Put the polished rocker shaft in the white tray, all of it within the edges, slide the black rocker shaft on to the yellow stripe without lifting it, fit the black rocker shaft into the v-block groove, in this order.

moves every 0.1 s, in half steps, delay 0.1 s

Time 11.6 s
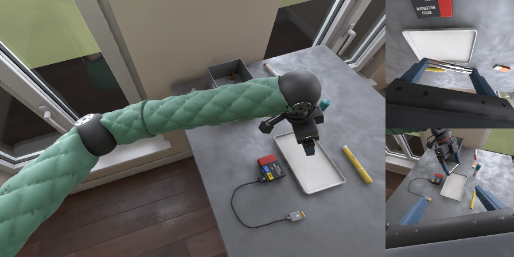C558 R601593264456558569573478565110e621612111 L579630313545589498504500600095e431611310

L539544468501516498500e546524473
L517554483498512499500e526528480
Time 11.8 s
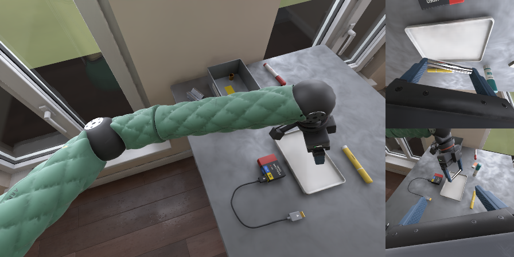C558 R601593264456558569573478565110e621612111 L584635310545589496510500599095e435613308

L505556491498510499500
L497548500501506498500
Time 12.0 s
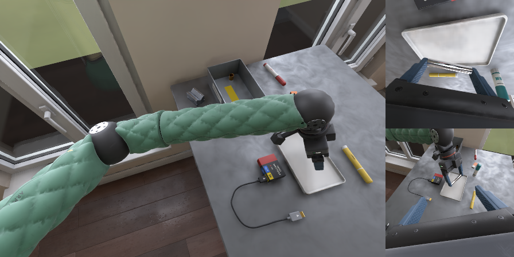C558 R601593264456558569573478565110e621612111 L585640309545589494513500599095e435615307

L497540497501504498500
L497530497500502500500
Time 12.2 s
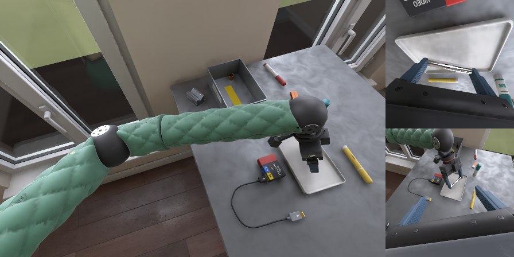C558 R601593264456558569573478565110e621612111 L585647309545589493516500599095e435619306

L497520497
L498506499
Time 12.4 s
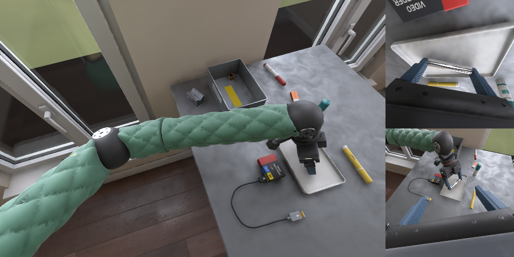C558 R601593264456558569573478565110e621612111 L585649309545589493516500599095e435620305

hold
hold
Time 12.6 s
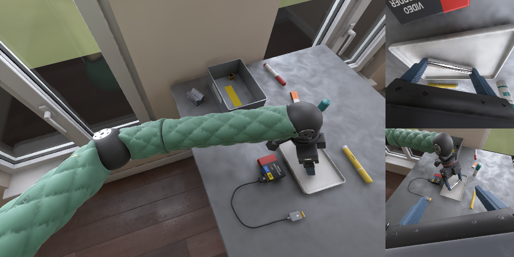C558 R601593264456558569573478565110e621612111 L585650308545589493516500599095e435621305

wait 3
L496494499
L494492498
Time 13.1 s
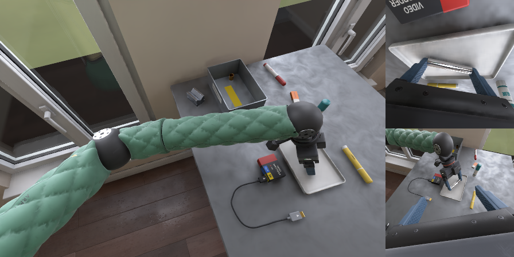C558 R601593264456558569573478565110e621612111 L585650309545589493516500599095e435621305

hold
hold
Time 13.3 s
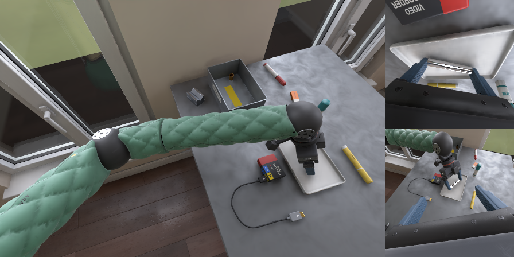C558 R601593264456558569573478565110e621612111 L584649308545589493516500599095e434620305

hold
L498496499500500500516
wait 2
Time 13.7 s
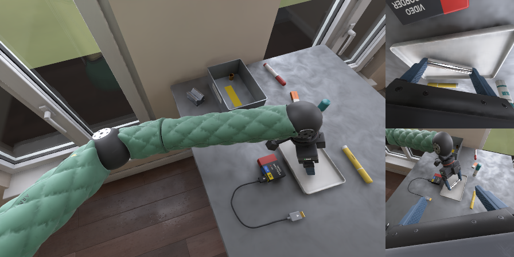C558 R601593264456558569573478565110e621612111 L584649308545589493516500599102e435620305

hold
L497490497
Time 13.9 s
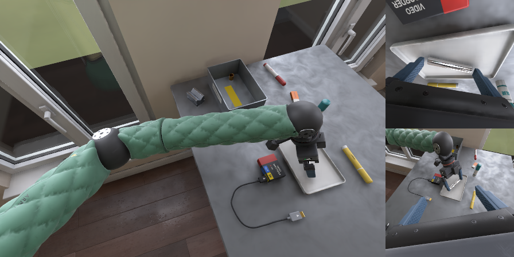C558 R601593264456558569573478565110e621612111 L584649308545589493516500599110e435620305

L496474499500498500500
L490452502499494502500
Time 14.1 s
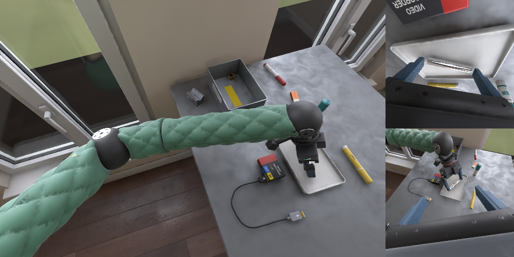C558 R601593264456558569573478565110e621612111 L584649308545589493516500599110e435620305

L481430510496490505500
L471420523495488506460
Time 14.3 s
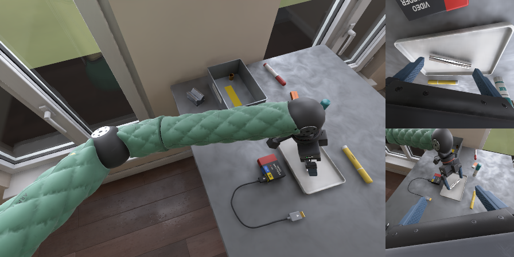C558 R601593264456558569573478565110e621612111 L583643309544589493513501599110e434616307

L457426540492486506460
L443440557492482506460e479464519
